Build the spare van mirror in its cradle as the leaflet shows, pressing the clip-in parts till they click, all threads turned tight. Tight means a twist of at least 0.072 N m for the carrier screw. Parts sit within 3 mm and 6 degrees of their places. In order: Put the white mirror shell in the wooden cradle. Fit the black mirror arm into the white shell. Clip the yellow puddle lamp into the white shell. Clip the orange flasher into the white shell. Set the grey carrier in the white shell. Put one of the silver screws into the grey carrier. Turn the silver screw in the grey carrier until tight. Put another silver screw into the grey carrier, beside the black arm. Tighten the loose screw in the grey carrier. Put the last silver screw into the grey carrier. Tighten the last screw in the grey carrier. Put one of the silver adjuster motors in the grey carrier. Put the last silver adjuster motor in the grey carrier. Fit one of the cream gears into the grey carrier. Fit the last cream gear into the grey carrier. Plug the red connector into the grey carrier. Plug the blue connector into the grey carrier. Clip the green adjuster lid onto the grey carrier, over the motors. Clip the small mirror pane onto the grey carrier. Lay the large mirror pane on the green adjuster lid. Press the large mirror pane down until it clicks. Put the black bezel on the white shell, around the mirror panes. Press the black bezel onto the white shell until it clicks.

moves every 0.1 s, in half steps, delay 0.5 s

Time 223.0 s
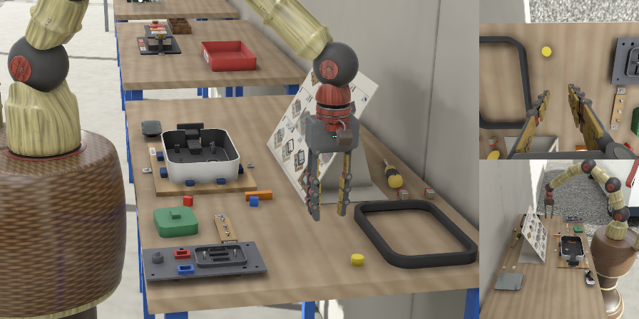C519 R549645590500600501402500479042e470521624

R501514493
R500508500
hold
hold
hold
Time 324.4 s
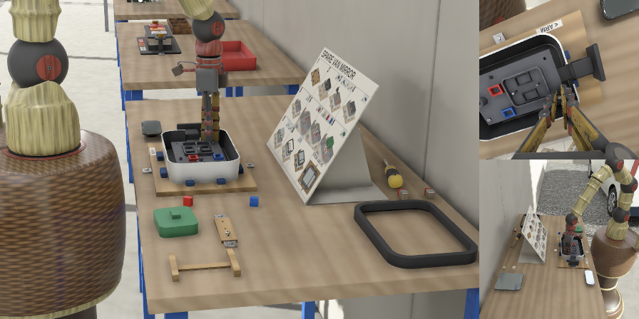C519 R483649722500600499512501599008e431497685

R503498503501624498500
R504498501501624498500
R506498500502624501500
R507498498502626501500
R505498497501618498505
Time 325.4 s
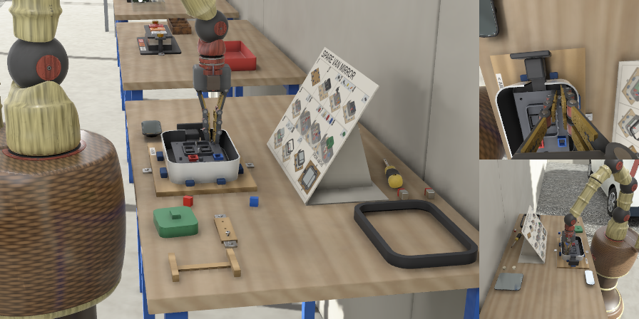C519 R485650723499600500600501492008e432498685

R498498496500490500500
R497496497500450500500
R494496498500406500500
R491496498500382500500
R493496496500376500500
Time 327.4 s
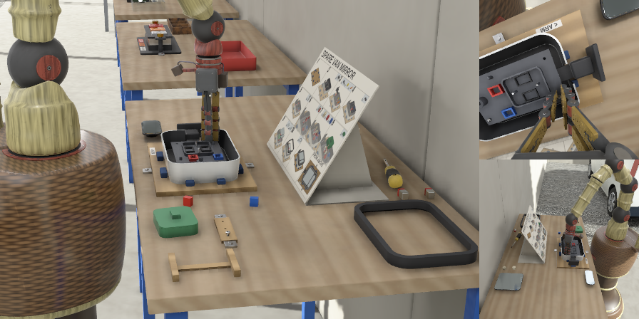C519 R483649722500600499513501599008e431497685

R503498503501624498500
R504498501500626500500
R506498500500626500500
R507498498500624500500
R505498497501616498505
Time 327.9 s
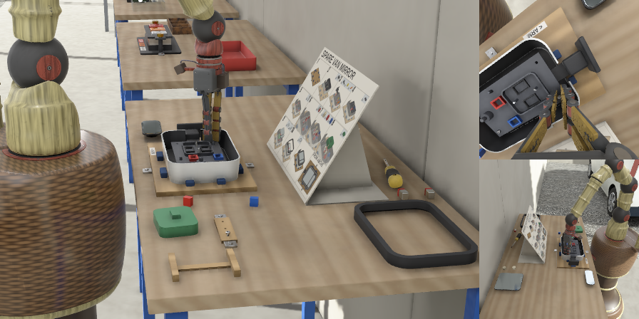C519 R484649723500600500562500579008e431498685

R503498497501576498500
R500498497501532498500
R500498497500506500500
hold
hold
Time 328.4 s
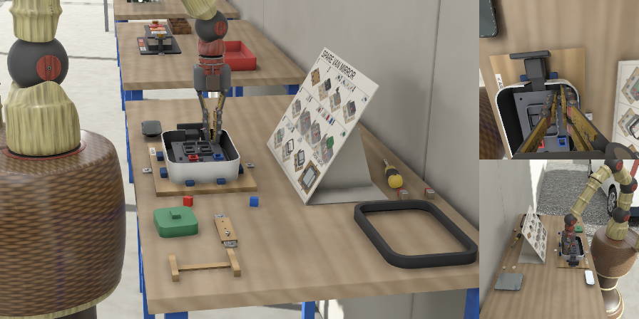C519 R485649723500600499600500492008e432498685

R497498497500490500500
R497498497500450500500
R494496498500406500500
R493496496500382500500
R491496495500376500500
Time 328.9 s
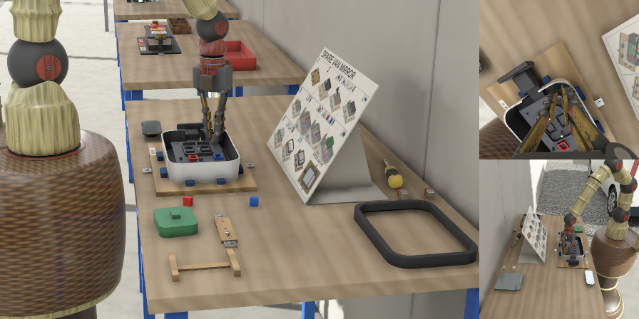C519 R486649723500600500595500469012e432498685

R494496495500374500500
R495496493500374500500
R495498493500376500500
R497498492499384502494
R498498493499424502500
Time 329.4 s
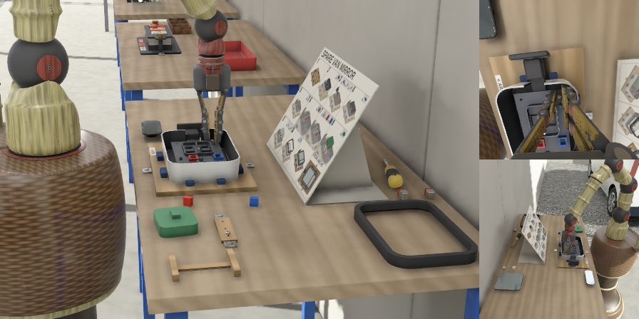C519 R484649723500600500590500543013e431498685

R501498496500468500500
hold
hold
hold
R498496499500500500497
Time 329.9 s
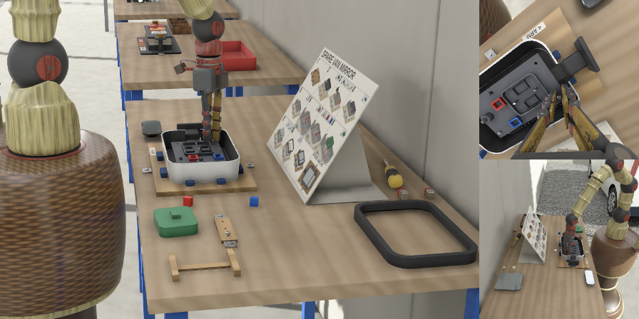C519 R483649722500600499518501598013e431497685

hold
R498496499500508500500
R500496500502550501500
R502498501503594500500
R503498503501620498500
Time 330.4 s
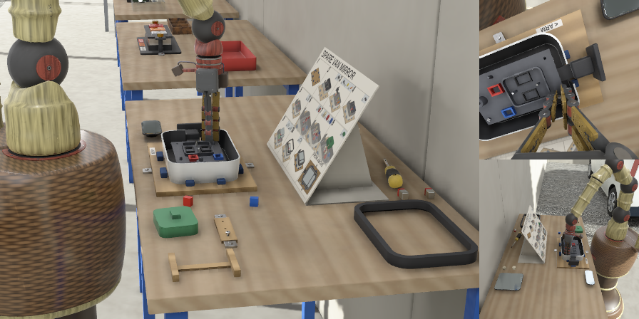C519 R484649722500600499512501599008e431497685

R503498503500624500500
R504498501500624500500
R506498500500624500500
R505498497501626498500
R505498497501618498505
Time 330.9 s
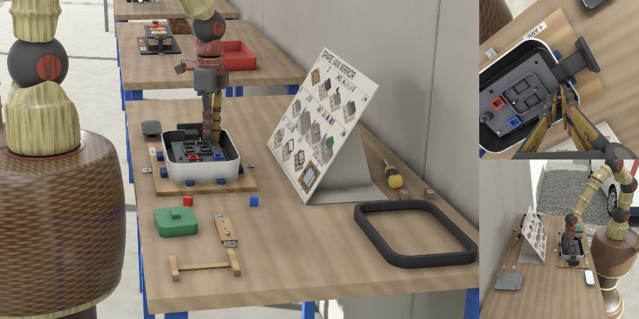C519 R484649723500600500553500585007e431498685

R503498497501576498500
R500498497500530500500
R500498497500506500500
R500498497500492500500
R497496497500450500500
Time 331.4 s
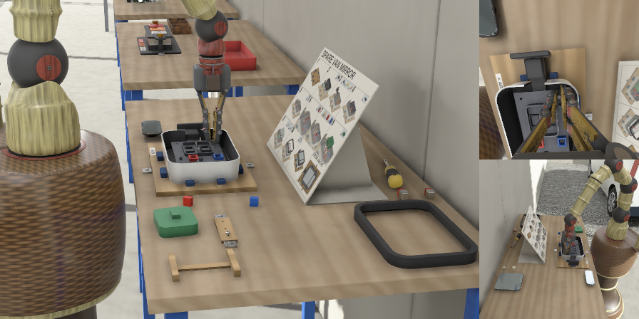C519 R485650723500600500600500492007e432498685

R494496498500406500500
R491496498500380500500
R493496496500376500500
R494496495500376500500
R495498493500376500500
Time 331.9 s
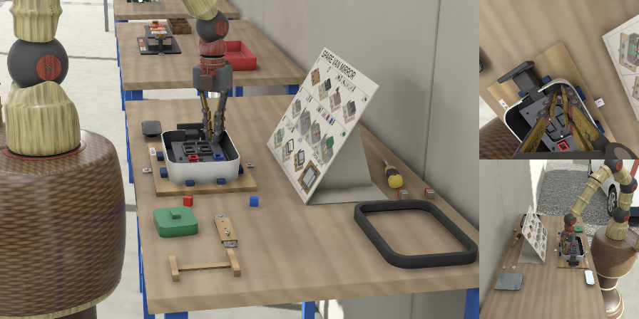C519 R486649723500600500597500474012e432498685

R497498492500374500500
R497498492500382500494
R498496493500424500500
R498496496500470500500
Re514498512
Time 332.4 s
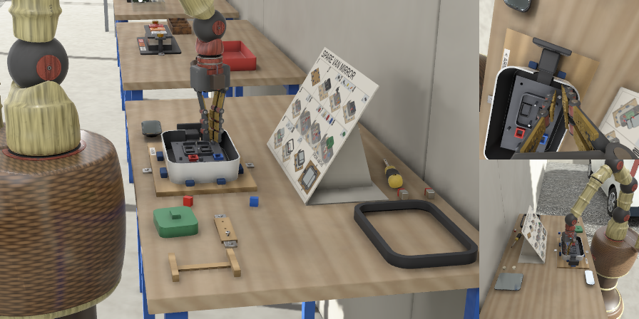C519 R484649723500600500571500570013e431498685

R500498497
hold
hold
hold
R500498497500500500497
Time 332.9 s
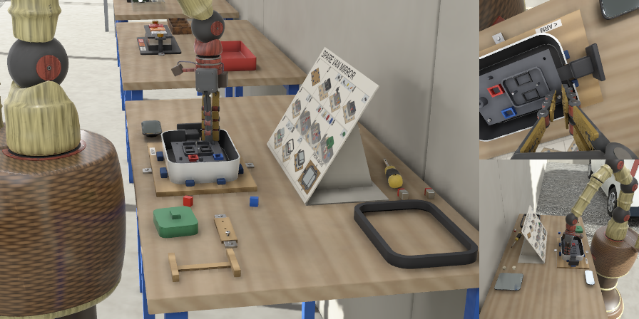C519 R483649722501600500513500599010e431497685

hold
hold
R500498500500548500500
R500498503502596501500
R503498503502622501500
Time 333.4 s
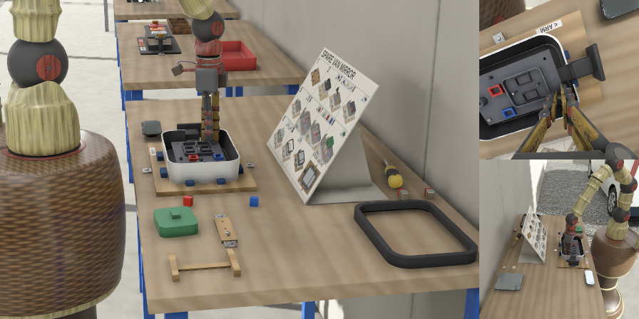C519 R483649722501600500513500599008e431497685

R503498503500624500500
R504500501500626500500
R506498500501626498500
R505498497501626498500
R505498497501616498505
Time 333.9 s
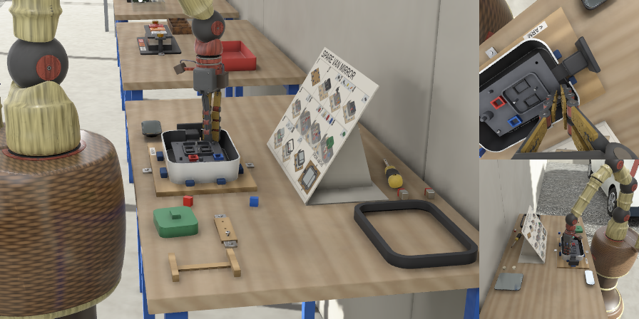C519 R484649723500600500552500585008e432497685

R503498497500576500500
R500498497500532500500
hold
hold
hold
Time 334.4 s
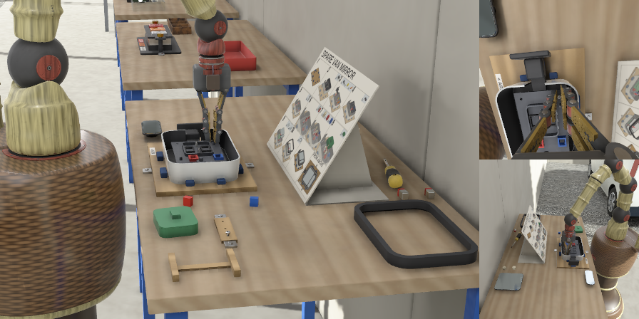C519 R485649724500600500600500492008e433498686

R500500497500490500500
R497498497500450500500
R494496498500406500500
R493496496500382500500
R493496496500376500500
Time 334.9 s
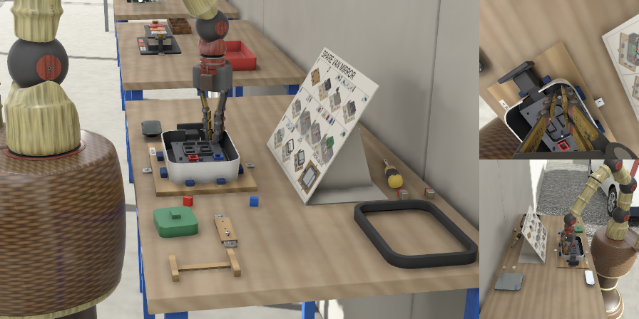C519 R485649723500600499595500469013e433498686

R494496495500374500500
R495496493502374501500
R497498492500376500500
R497498492500384500494
R497498495500424500500
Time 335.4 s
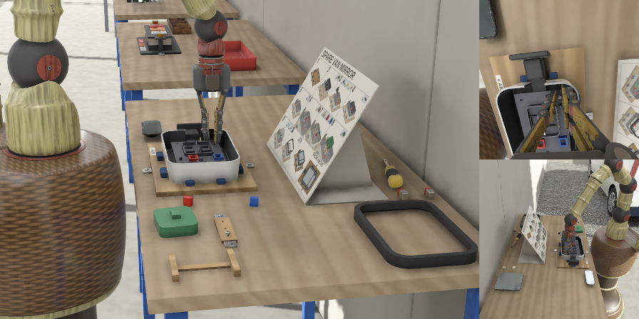C519 R484649723500600499594500533013e432497686

R498496496500468500500
R500498497
hold
hold
R501498498500500500497
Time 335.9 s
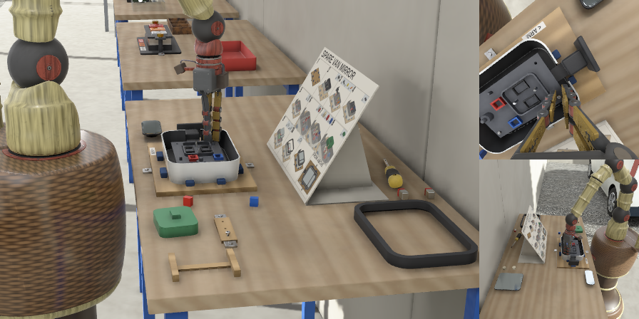C519 R483649722500600500515500599013e431497685

hold
R501498498500508500500
R500498500500550500500
R502498501500594500500
R503498503500620500500
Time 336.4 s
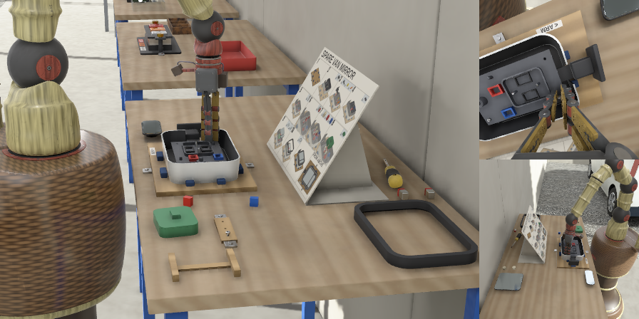C519 R483649722500600500512500599008e431497685

R504498501501624498500
R506498500501624498500
R504498498501624498500
R505498497501626498500
R504498495501618498505
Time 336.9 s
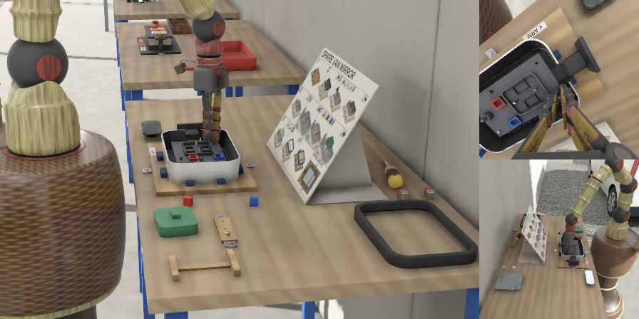C519 R484649723500600499562501579007e432497686

R503498497500576500500
R500498497500530500500
hold
hold
hold
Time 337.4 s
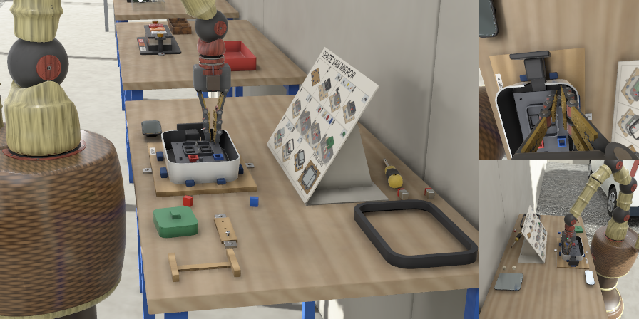C519 R485649723500600500598500483007e433498686

R500498497500492500500
R497496497500452500500
R494496498500406500500
R493496496500380500500
R493496496500376500500
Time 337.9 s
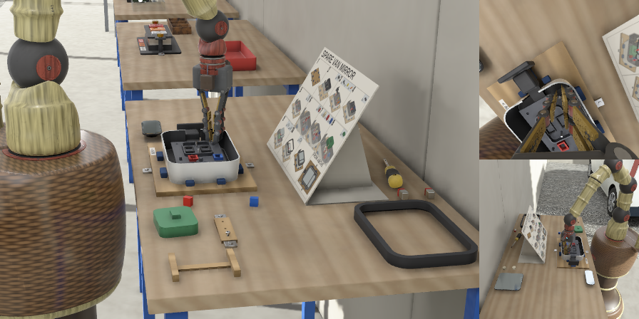C519 R485649723500600500595500470012e433498686

R494496495502376501500
R495496493502376501500
R497498492500376500500
R497498492500382500494
R497498495500424500500
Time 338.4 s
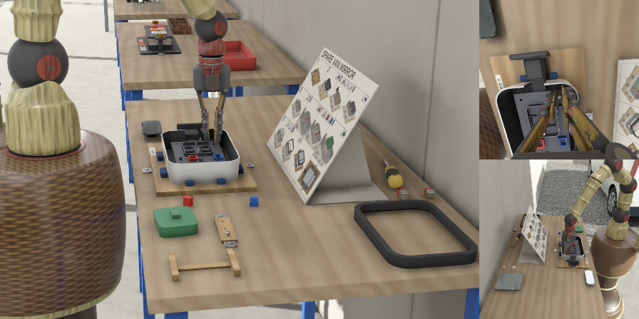C519 R485649723500600499594500533013e432497686

R498498496500470500500
R500498497
hold
R500498497500500500500
R500498497500500500497
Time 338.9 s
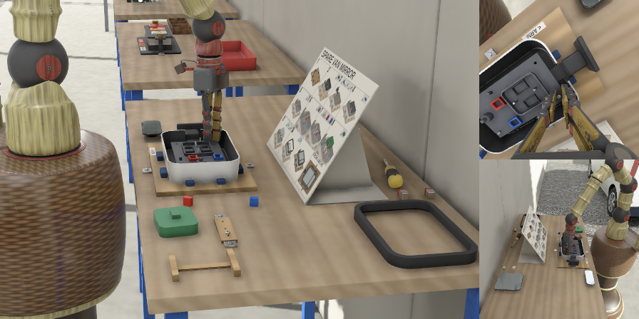C519 R483649722500600500518500598013e431497685

hold
R501498498500508500500
R500498500500548500500
R502498501501592498500
R503498503501618498500
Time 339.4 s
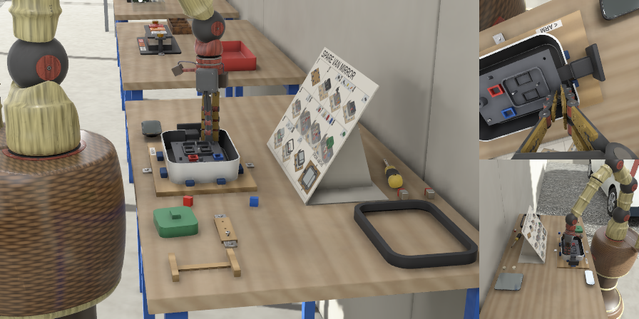C519 R483649722500600500513500599008e431497685

R503498503500624500500
R504498501500626500500
R506498500501626498500
R504498498501626498500
R505498497501616498505
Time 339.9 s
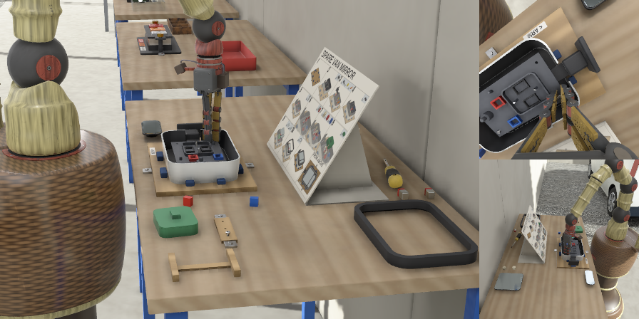C519 R484649723500600500561500579007e432497685

R503498497500576500500
hold
R500498497501506498500
R498498496501492498500
R497496497500450500500
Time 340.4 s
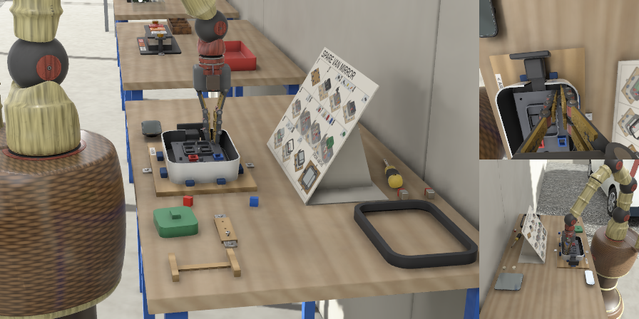C519 R485649723500600500600500492007e433498686

R494496498500406500500
R493496499500380500500
R493496496500376500500
R494496495500376500500
R495496493500376500500
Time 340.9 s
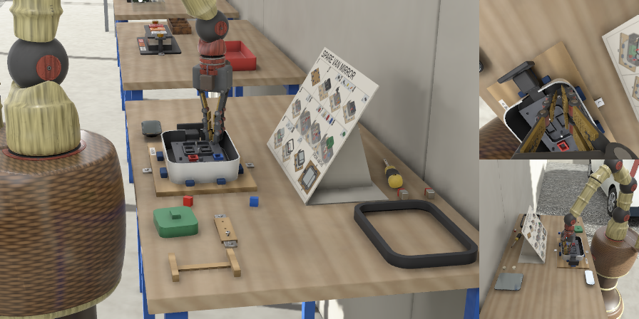C519 R485649723500600500597500474012e432498686

R497498492500374500500
R497498492500382500495
R498498493499424502500
R498498496500470500500
hold
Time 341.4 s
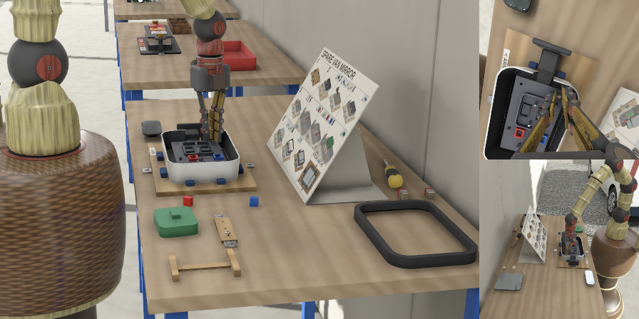C519 R484649723500600500572500570012e431497685

R500498497500500500500
R500498497500500500497
hold
hold
R498496499500508500500
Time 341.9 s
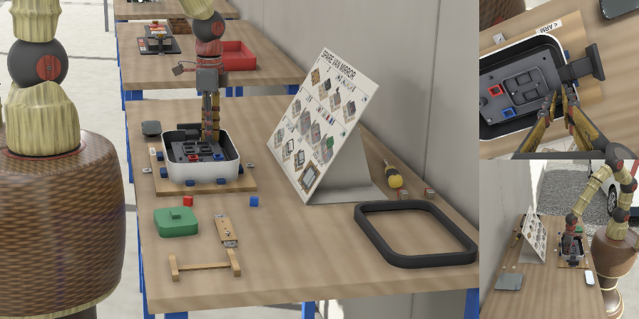C519 R483649722500600500512500599009e431497685

R500498500500548500500
R502498501500594500500
R503498503500620500500
R503498503501624498500
R504498501501624498500
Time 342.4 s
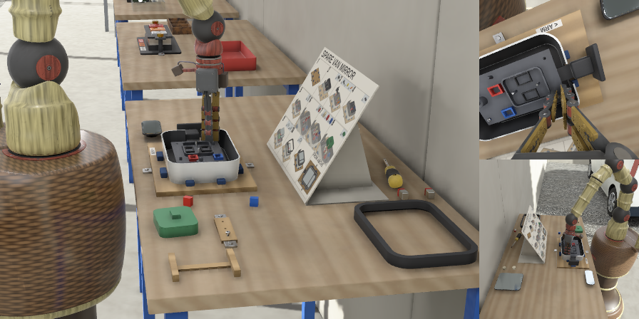C519 R483649722500600500513500599008e431497685

R506498500501624498500
R507498498501626498500
R505498497501618498505
R503498497501576498500
R500498497500530500500
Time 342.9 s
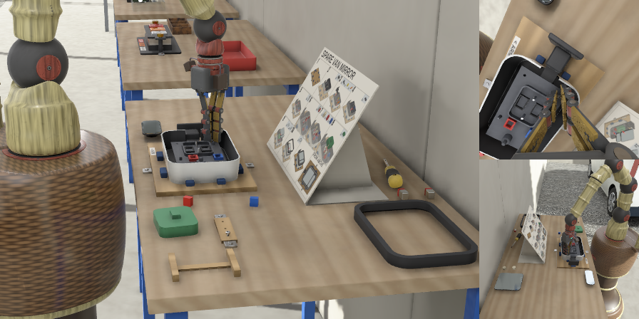C519 R484649723500600499584500555007e432498686

R500498497500506500500
hold
hold
R497496497501450498500
R494496498500402500500
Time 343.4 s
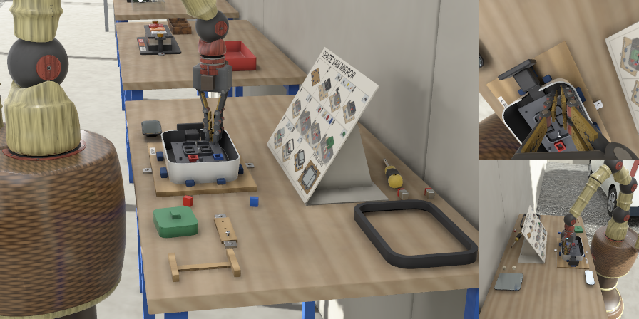C519 R486649723500600500595500470009e432498686

R491496498500376500500
R493496496500374500500
R494496495500374500500
R495496493500376500500
R497498492500376500500
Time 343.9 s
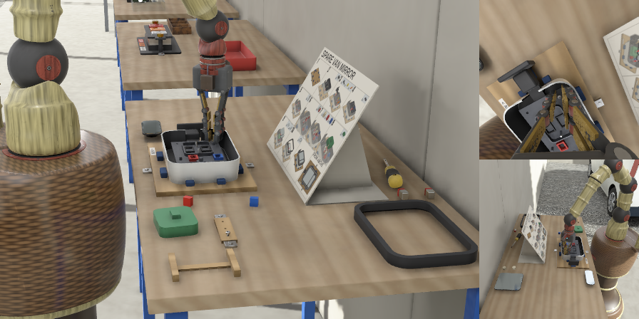C519 R485649723500600500599500490013e432498685

R497498492499384502494
R498498493499424502500
R500498497500468500500
hold
hold
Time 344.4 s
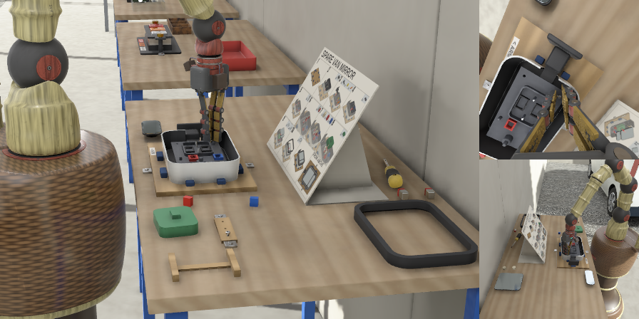C519 R484649723501600500554500584013e431497685

hold
hold
R500496497500500500497
R498496499500508500500
R500496500500550500500
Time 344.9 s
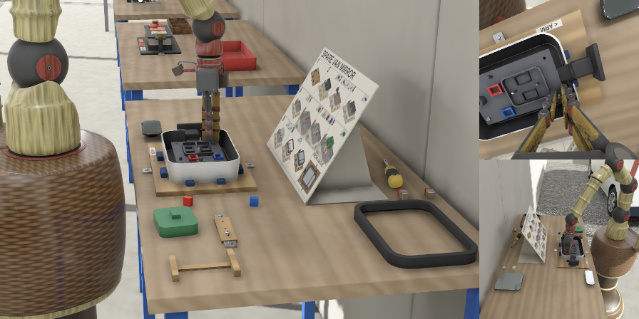C519 R484650722500600499512501599009e431497685

R502496501502594501500
R502496501503618500500
R503496503501624498500
R504496501500626500500
R506496500500626500500
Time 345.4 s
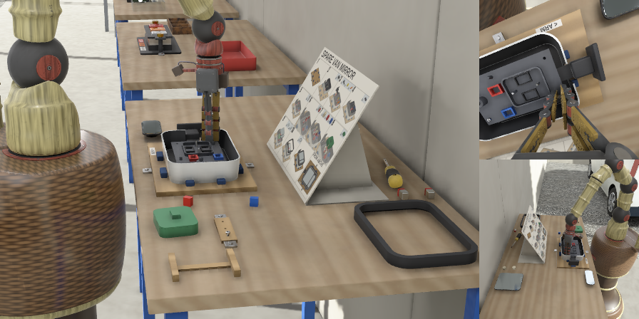C519 R484650722500600499517501599007e431497685

R507496498500624500500
R505496497501616498505
R503496497501576498500
R500496497500532500500
hold
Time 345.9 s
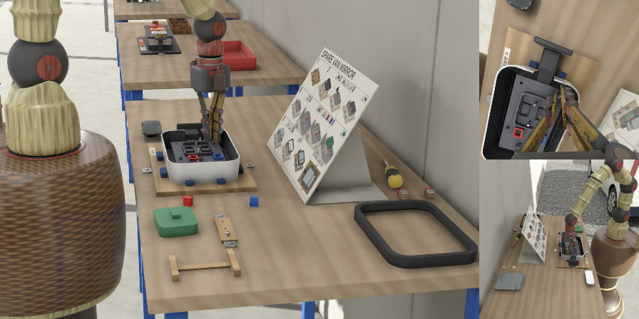C519 R485650723500600500594500535007e432498686

hold
R500498497
R500498497501492498500
R497496497501450498500
R494496498500406500500
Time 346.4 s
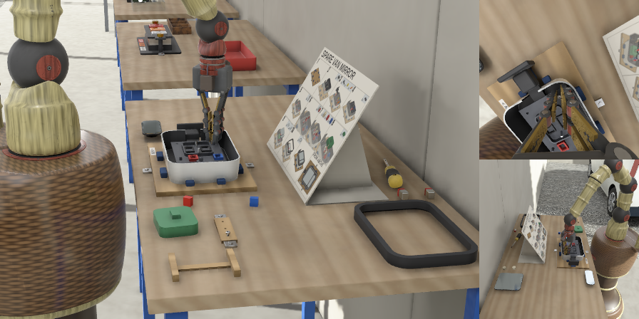C519 R485649723500600500595500469010e433498686

R494496498500380500500
R493496496500376500500
R492496493500376500500
R494498492500376500500
R497498492500374500500
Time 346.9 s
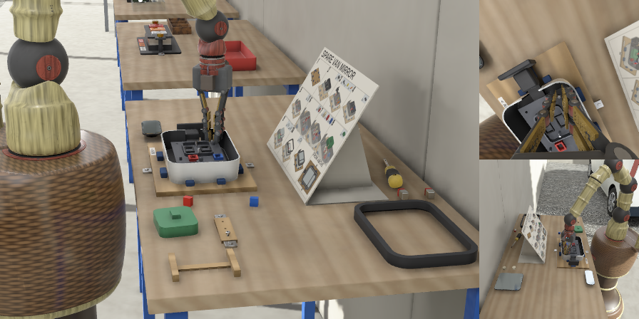C519 R485649723500600500600500491012e432498685

R498498493500382500495
R498498496500424500500
R498498496500470500500
hold
hold
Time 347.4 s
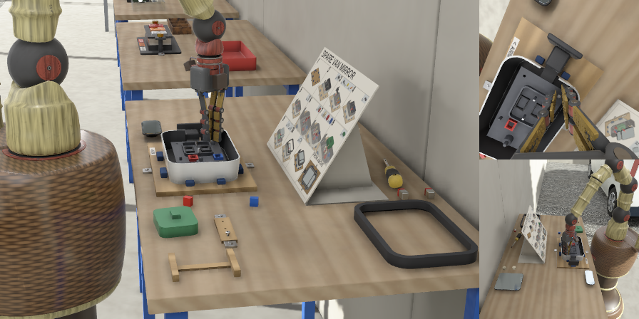C519 R484649723500600500554500584012e431497685

R500496497500500500497
hold
hold
R500496497500508500500
R500496500500550500500
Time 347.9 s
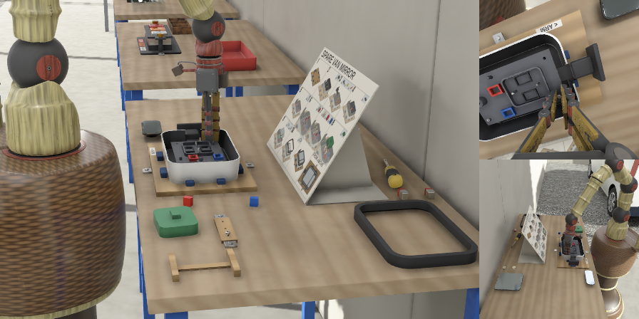C519 R484650722500600500512500599008e431497685

R500496503500594500500
R502496504500618500500
R503496503500624500500
R504496501501626498500
R506496500501626498500
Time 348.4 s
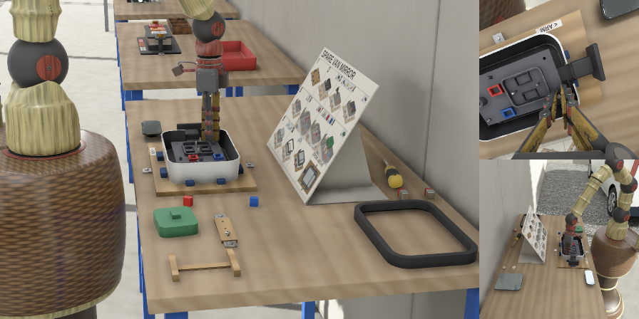C519 R484650722500600500517500599007e431497685

R507496498501624498500
R505496497500616500505
R504496495500576500500
R501496496500532500500
R500496497
